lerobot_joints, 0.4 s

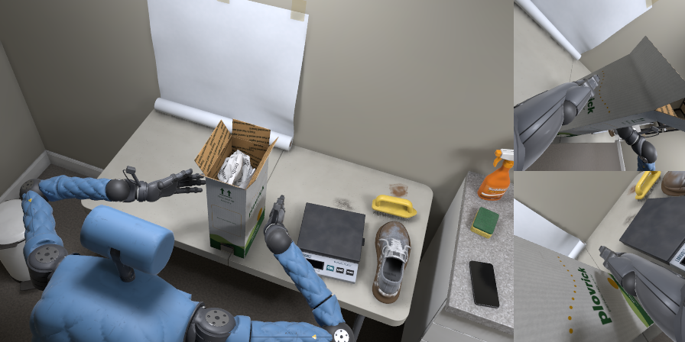R joints 81 70 -49 132 -116 56 -39, 586 -194 206, 38 89 -26, 73 -46 -51, 27, tips 58 103 74, 33 140 100, 6 153 102, -22 144 97. L joints 94 51 -67 135 52 -32 148, 496 -4 273, -12 -99 4, -93 13 34, 28, tips 58 -103 74, 33 -143 97, 6 -153 101, -22 -144 97. Torso joints 147. Camera -334 -511 1478, 62 22 -75, 37 -93 3
{"right_j1.pos": 80.8, "right_j2.pos": 70.2, "right_j3.pos": -49.3, "right_j4.pos": 132.1, "right_j5.pos": -116.2, "right_j6.pos": 55.9, "right_j7.pos": -39.1, "right_grip.pos": 28, "right_thumb_x.pos": 57.6, "right_thumb_y.pos": 103.1, "right_thumb_z.pos": 73.9, "right_index_x.pos": 32.9, "right_index_y.pos": 139.8, "right_index_z.pos": 100.3, "right_middle_x.pos": 5.6, "right_middle_y.pos": 152.8, "right_middle_z.pos": 101.6, "right_ring_x.pos": -21.9, "right_ring_y.pos": 144.0, "right_ring_z.pos": 96.8, "left_j1.pos": 94.4, "left_j2.pos": 50.9, "left_j3.pos": -66.9, "left_j4.pos": 135.2, "left_j5.pos": 52.4, "left_j6.pos": -32.5, "left_j7.pos": 147.9, "left_grip.pos": 29, "left_thumb_x.pos": 57.7, "left_thumb_y.pos": -103.3, "left_thumb_z.pos": 74.0, "left_index_x.pos": 33.3, "left_index_y.pos": -142.9, "left_index_z.pos": 96.8, "left_middle_x.pos": 5.6, "left_middle_y.pos": -153.0, "left_middle_z.pos": 101.1, "left_ring_x.pos": -21.9, "left_ring_y.pos": -144.1, "left_ring_z.pos": 97.1, "t1.pos": 146.7}

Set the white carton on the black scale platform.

{"right_j1.pos": 82.2, "right_j2.pos": 62.0, "right_j3.pos": -50.7, "right_j4.pos": 133.2, "right_j5.pos": -122.9, "right_j6.pos": 62.5, "right_j7.pos": -33.1, "right_grip.pos": 28, "right_thumb_x.pos": 57.6, "right_thumb_y.pos": 103.1, "right_thumb_z.pos": 74.0, "right_index_x.pos": 33.8, "right_index_y.pos": 142.4, "right_index_z.pos": 96.9, "right_middle_x.pos": 5.6, "right_middle_y.pos": 152.8, "right_middle_z.pos": 101.6, "right_ring_x.pos": -22.1, "right_ring_y.pos": 144.6, "right_ring_z.pos": 97.1, "left_j1.pos": 93.6, "left_j2.pos": 45.5, "left_j3.pos": -66.9, "left_j4.pos": 134.2, "left_j5.pos": 47.1, "left_j6.pos": -35.9, "left_j7.pos": 151.3, "left_grip.pos": 29, "left_thumb_x.pos": 57.7, "left_thumb_y.pos": -103.3, "left_thumb_z.pos": 73.9, "left_index_x.pos": 33.3, "left_index_y.pos": -142.8, "left_index_z.pos": 96.9, "left_middle_x.pos": 5.6, "left_middle_y.pos": -153.0, "left_middle_z.pos": 101.0, "left_ring_x.pos": -21.9, "left_ring_y.pos": -144.2, "left_ring_z.pos": 97.0, "t1.pos": 147.5}
